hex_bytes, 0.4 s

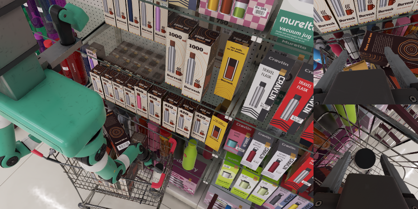R 13 1354 668, 49 87 6, 14 -1 -99, 64. L -353 1153 865, 52 60 61, 76 0 -65, 80. Camera 2132, 0 77 63, 100 0 0

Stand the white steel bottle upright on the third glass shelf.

7A37ED90381280C802333800800800800800800000
